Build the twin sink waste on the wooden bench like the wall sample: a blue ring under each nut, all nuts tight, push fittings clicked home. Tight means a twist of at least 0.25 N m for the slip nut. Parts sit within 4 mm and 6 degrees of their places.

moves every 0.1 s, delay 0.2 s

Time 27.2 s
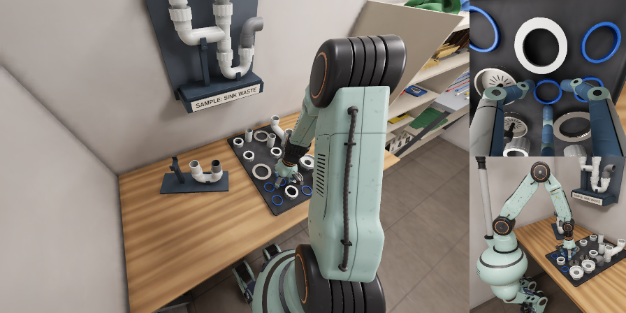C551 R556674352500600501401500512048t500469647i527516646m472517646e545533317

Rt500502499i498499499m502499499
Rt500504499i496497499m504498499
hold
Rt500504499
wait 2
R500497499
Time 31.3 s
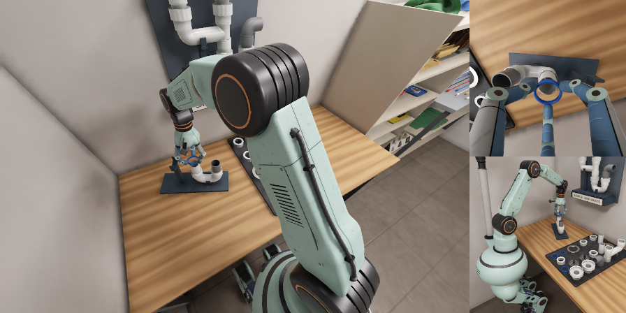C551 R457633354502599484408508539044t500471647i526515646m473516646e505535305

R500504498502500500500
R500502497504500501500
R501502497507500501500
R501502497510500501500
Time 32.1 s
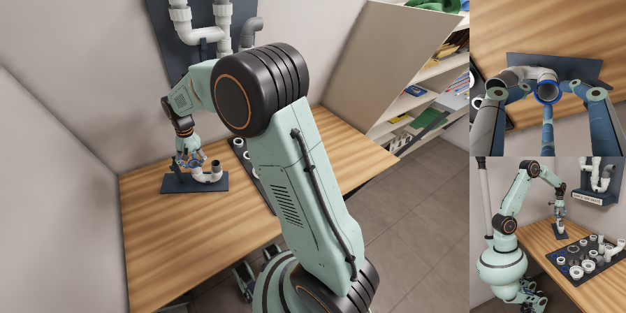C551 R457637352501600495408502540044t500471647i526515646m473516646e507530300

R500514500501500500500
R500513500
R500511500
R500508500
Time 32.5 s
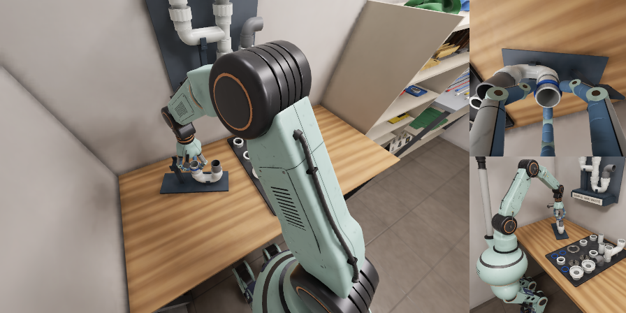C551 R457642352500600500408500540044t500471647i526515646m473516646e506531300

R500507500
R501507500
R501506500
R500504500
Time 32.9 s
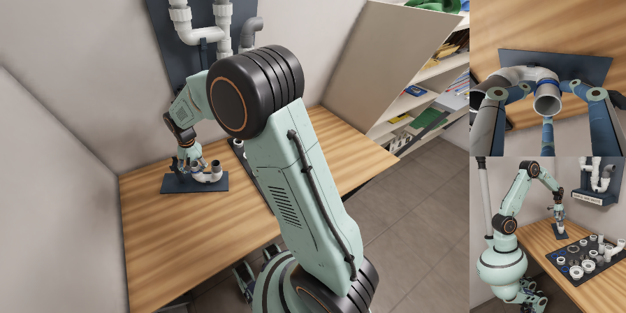C551 R457646352500600500408500540044t500471647i526515646m473516646e505533301

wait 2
R500501500t500502499i498498500m503498499
Rt500501500i499499500m501499500
Rt500499500i501501500m499501500
Rt500497500i503502500m497502500
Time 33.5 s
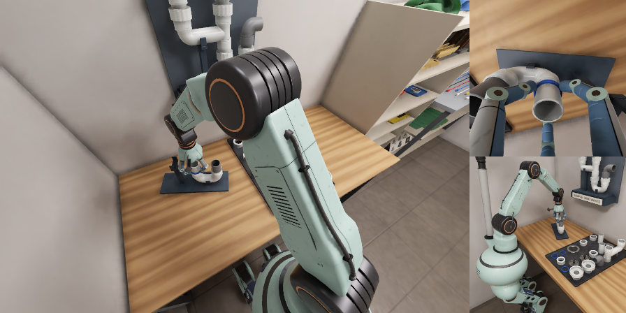C551 R457647352500600500408500540046t500470647i526516646m473516647e504533302

Rt500495500i504503500m495503500
Rt500493500i505503500m495503500
Rt500495500i503502500m497501500
Rm499500500
R500498500i501500500
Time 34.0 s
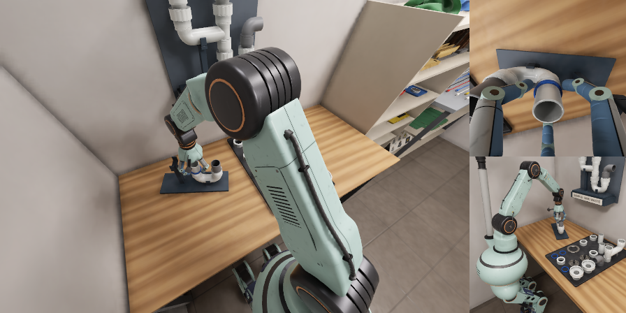C551 R457648352500600500408500540058t500463647i531519646m468519647e504533302

R500492500
R500484500
R500471500
R502460500
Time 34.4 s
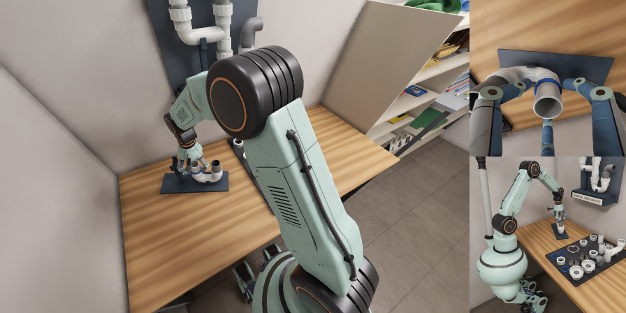C551 R457644352500600500408500540059t500463647i532519646m468519647e505532301

R513460499500503500500
R525469498500507500500
R536482497500513500500
R544494496500517500500
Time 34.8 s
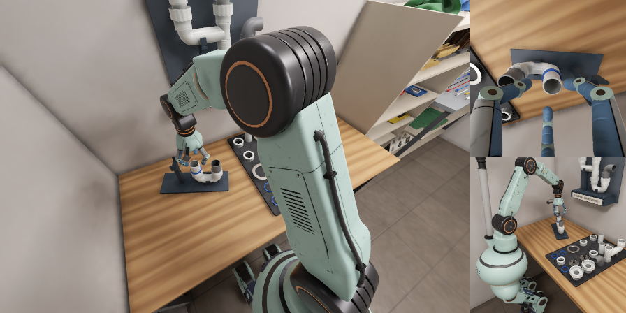C551 R463628352500600501410499544059t500463647i532519646m468519647e513524295

R547503496500519499500
R547509496499519499500
R545513496499519500500
R544516496500519500500
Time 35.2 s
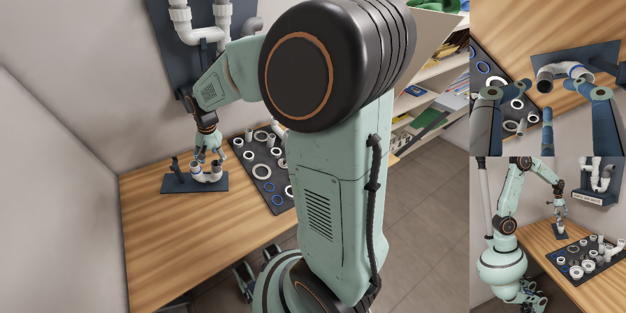C551 R483629350500600500426500567059t500463647i532519646m468519647e523519290

R543518496500519499500
R542519497500519499500
R542521497500519499500
R542523496500519499500
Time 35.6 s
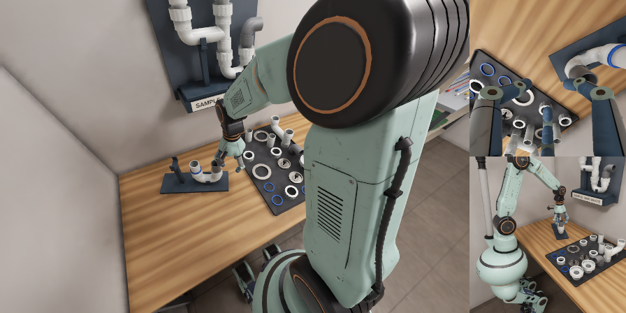C551 R501636348499600500448499585059t500463647i532519646m468519647e528517288

R540524496500519499500
R540525497500519500500
R539527497500518500500
R538528497500518499500
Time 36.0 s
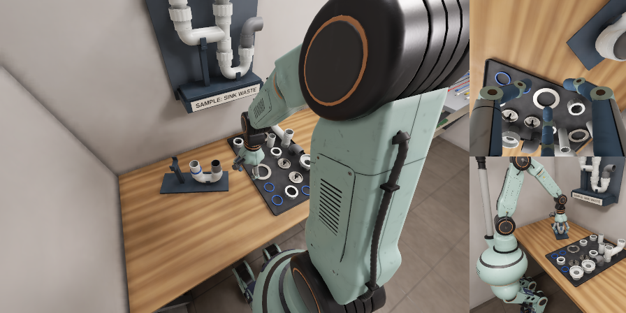C551 R519647346499600500475500597059t500463647i532519646m468519647e532518292

R538529496500516499500
R535529496500513499500
R527524498500508500500
R517515499
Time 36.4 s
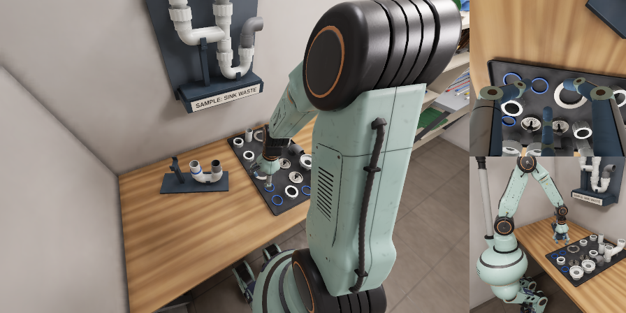C551 R536659345500600500499500600059t500463647i532519646m468519647e535522301

R508507499
R502502499501500499500
hold
hold
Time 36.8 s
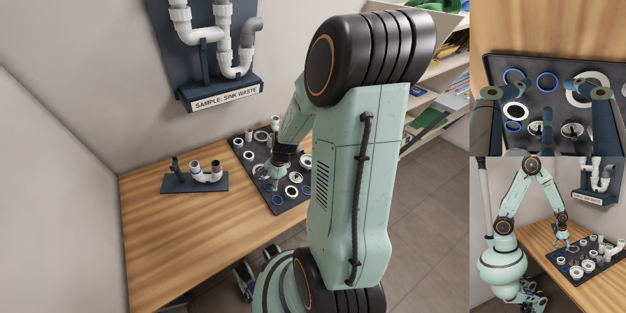C551 R540664344500600500501500600059t500463647i532519646m468519647e537524305

hold
R500508500
R501516500
R501521500
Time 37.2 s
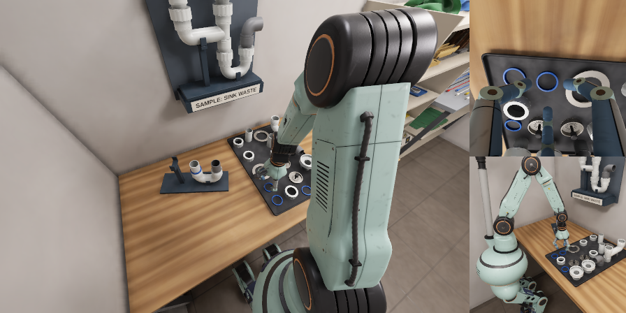C551 R540665344500600500501500600059t500463647i532519646m468519647e537525306

R501521499
R500516499
R500510500500500500500
R500504500
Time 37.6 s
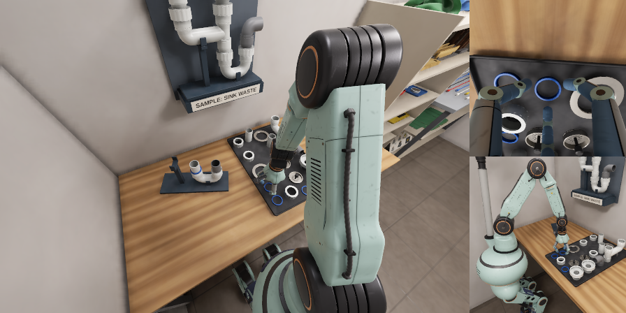C551 R541673344500600500501500600059t500463647i532519646m468519647e537530312

hold
hold
Rt500505500i496498500m504498500
hold
Rt500505500i496498500
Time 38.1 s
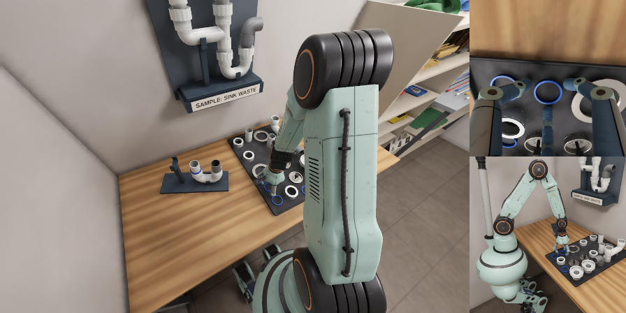C551 R541674344500600500501500600058t500463647i532518646m468519646e537531313

Rt500505500i496498500m504498500
Rt500505500i496498500m504498500
Rt500505500i496498500m504498500
Rt500501500i501500500m504498500
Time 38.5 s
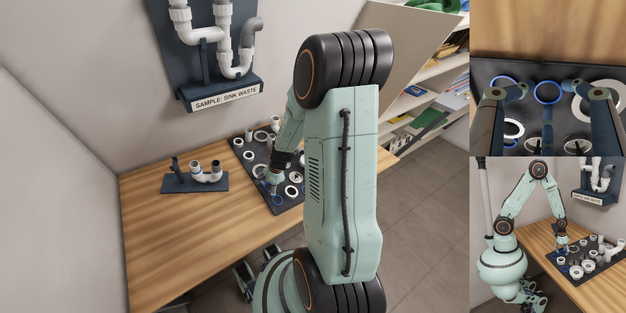C551 R541674344500600500501500600048t500469647i528516646m472517646e537531313

Rt500503499i498498499m502498499
Rt500504499i496497499m504497499
Ri495497499
Rt500504499
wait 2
R500496500
R499488501
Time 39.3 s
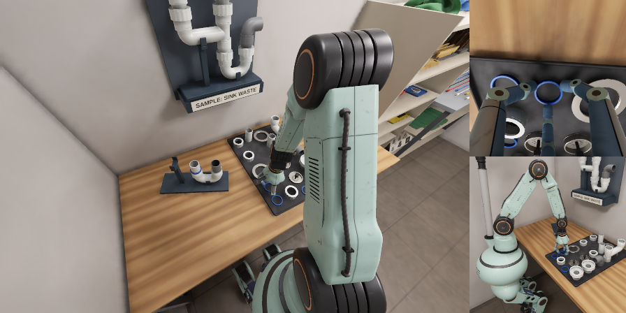C551 R541674344500600500501500600044t500471647i527516646m473516646e537531313

R495476501
R489467502500499500500
R480462503499497500500
R472462505499497500500
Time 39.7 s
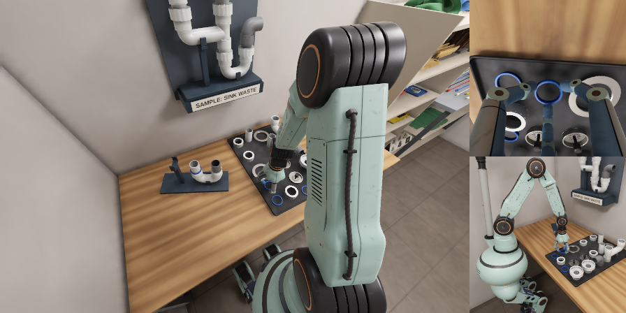C551 R539667344500600500501500600044t500471647i526516646m473516647e536525305

R465465506500497500500
R462468507500496500500
R459471507500496500500
R458473508500496500500
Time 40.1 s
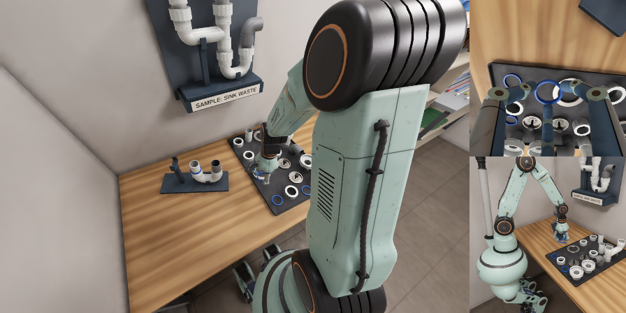C551 R526651347500600500496500600044t500471647i526516646m473516647e532519294

R457475508500496501500
R456477508499496501500
R456480507499496500500
R454482508500496500500
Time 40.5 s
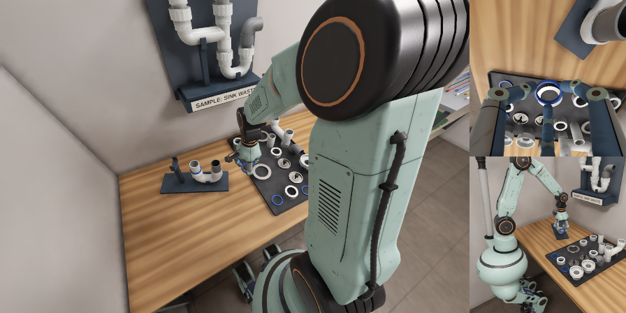C551 R508639350500600500490500600044t500471647i526516646m473516647e528518290

R455486508500497501500
R458490507500498501500
R470495505
R481497503
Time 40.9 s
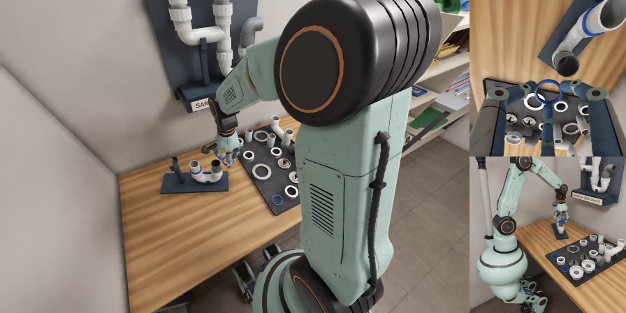C551 R488632354501600500485500599044t500471647i526516646m473516647e522520293

R491499502
hold
hold
hold
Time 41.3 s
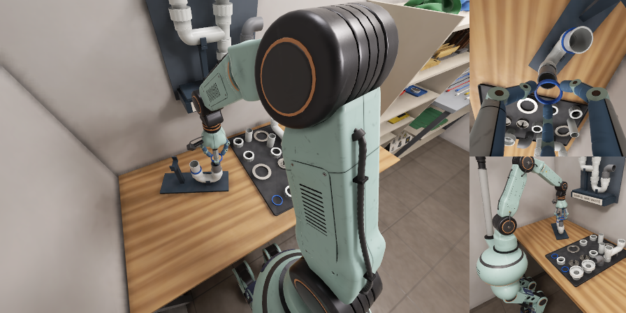C551 R481631355500600500485500599044t500471647i526516646m473516647e520522294

hold
R500504497499499503500
R500507495498499507500
R500508497497500508500
R501508500495500508500
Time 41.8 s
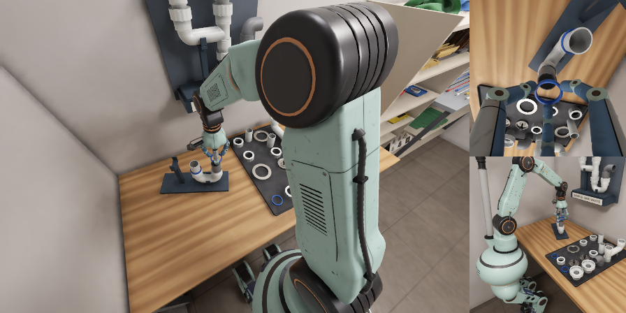C551 R481632354497600499484501599044t500471647i526516646m473516647e521521294

R500508501496500505500
R500507500
R499505498501500499500
R498503498502500497500
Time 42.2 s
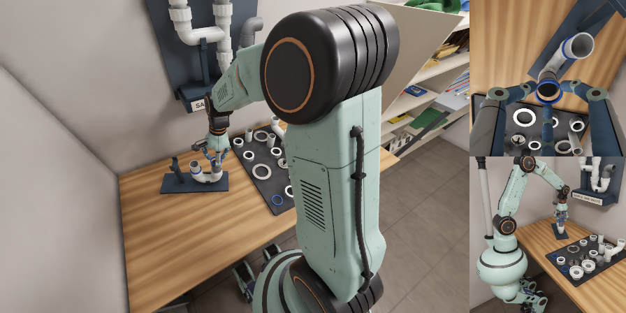C551 R480635354488599494484504599044t500471647i526516646m473516647e521522296

R498502498504500494500
R498503498506500492500
R498503498507500492500
R498505499507500493500
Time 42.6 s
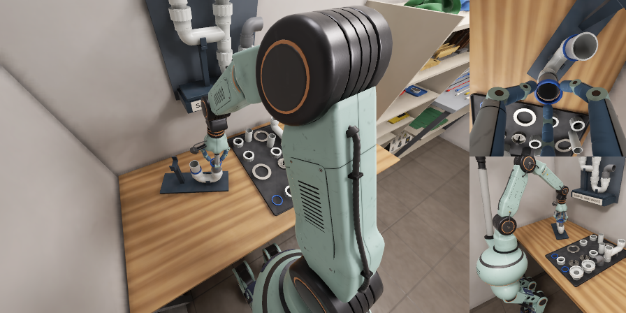C551 R480636353494600498484501599044t500471647i526516646m473516647e519522295

R499509499505500495500
R499513499502500497500
R500514500
R500513500
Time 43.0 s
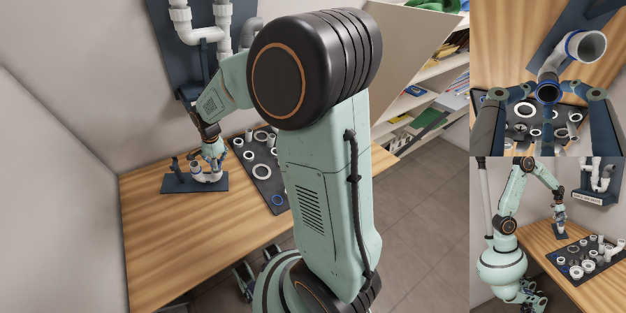C551 R480640353503600506484494599044t500471647i526516646m473516647e517523295

R500511500
R500508500
R500507500
R500507500
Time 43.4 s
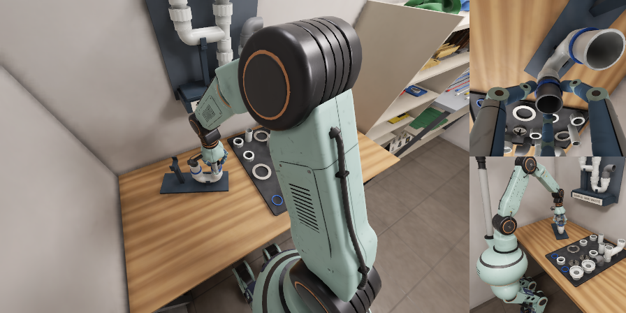C551 R480645353504600506484494599044t500471647i526516646m473516647e515525297

R500506500
R500504500
R500503500
hold
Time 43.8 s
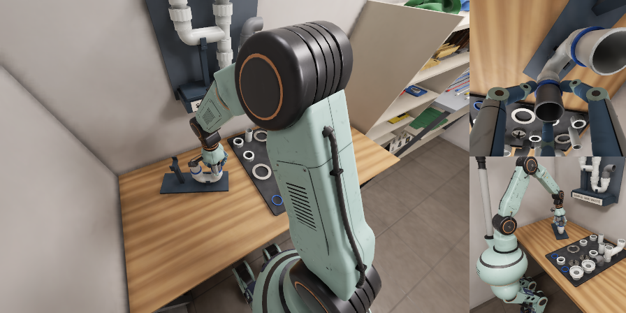C551 R479647353504600507484494599044t500472647i526516646m474515646e514526298

hold
Rt500502500i498499500m502499500
Rt500501500i500500501m501500500
Rt500498500i502501500m498501500
Rt500496500i504502500m496502500
Rt500488499i509505499m490505500
Rt500486500i510505500m488507500
Rt500490500i507504500m493504500
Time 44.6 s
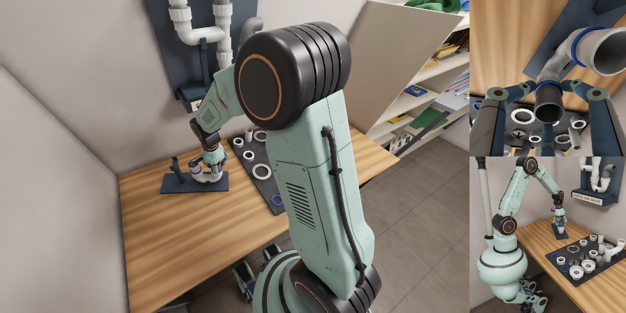C551 R479648353504600506484494599050t500468647i529517647m471517646e514526298

Rt500496500
Ri501500500
hold
R500496500
R500488500
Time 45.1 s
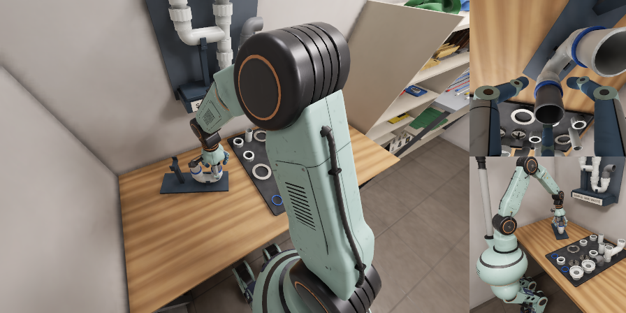C551 R480648353504600506484494599070t500457647i537522647m463522646e514526298

R500477500
R500466500
R504466504500498500500
R512476512500493500500
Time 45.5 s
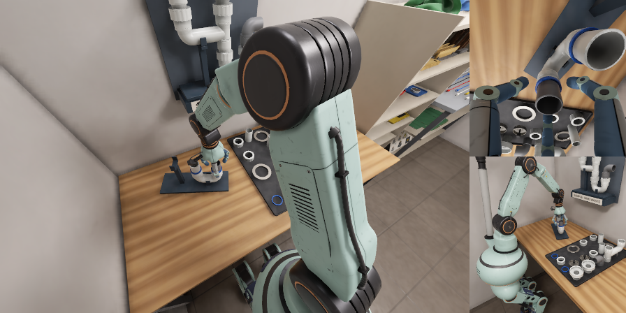C551 R480641353504600506484494599070t500457647i537521647m463522646e517522294

R521490521498483499500
R528505528497470498500
R532516532497462499500
R532522532497459499500
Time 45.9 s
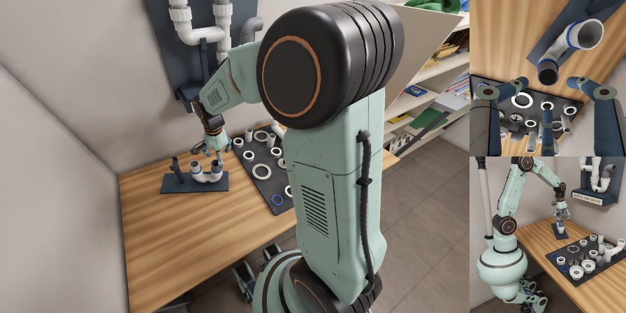C551 R486632359503600506465496594070t500457647i537521647m463522646e521522296

R532526532498457500500
R531528531498457500500
R530529529498458500500
R529530528499458500500
